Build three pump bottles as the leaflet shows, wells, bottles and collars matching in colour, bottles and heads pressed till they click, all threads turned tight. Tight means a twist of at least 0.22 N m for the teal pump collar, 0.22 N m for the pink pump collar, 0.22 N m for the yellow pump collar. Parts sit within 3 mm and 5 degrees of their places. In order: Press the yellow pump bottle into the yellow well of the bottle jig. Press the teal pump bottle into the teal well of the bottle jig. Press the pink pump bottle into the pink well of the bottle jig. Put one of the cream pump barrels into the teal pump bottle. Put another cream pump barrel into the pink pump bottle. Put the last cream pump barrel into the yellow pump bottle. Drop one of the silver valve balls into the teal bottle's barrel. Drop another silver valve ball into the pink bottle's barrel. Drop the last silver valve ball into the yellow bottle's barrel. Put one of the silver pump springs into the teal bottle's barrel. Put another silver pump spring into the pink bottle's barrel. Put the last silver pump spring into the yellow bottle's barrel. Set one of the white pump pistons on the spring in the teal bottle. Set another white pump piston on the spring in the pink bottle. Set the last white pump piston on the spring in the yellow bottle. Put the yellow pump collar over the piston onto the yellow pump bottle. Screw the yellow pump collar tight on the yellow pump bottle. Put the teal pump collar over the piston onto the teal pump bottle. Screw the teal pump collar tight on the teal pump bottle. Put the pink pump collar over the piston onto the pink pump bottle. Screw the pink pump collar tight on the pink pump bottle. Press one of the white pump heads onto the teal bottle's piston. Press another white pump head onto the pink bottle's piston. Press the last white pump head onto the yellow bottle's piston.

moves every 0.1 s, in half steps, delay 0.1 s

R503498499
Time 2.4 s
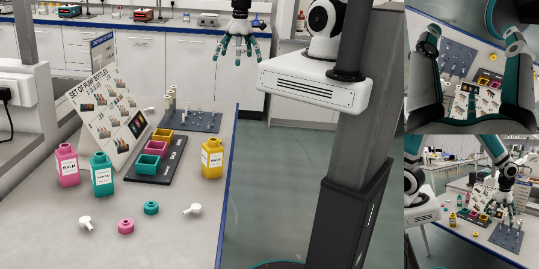C525 R534583613500600500437500423158t500410647i585472647m553573647r447573647l415472647e570451547

B498502500
B492507500
B485514500
B477521500
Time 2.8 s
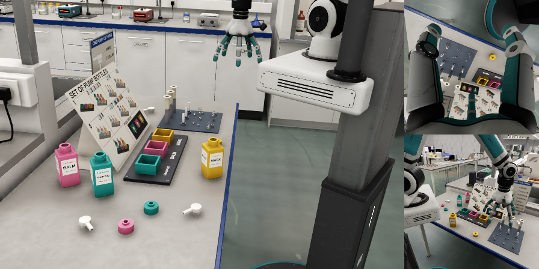C525 R534583612500600500437500423158t500410647i585472647m553573647r447573647l415472647e571451545

B471527500
B466531500
B463534500
B461536500
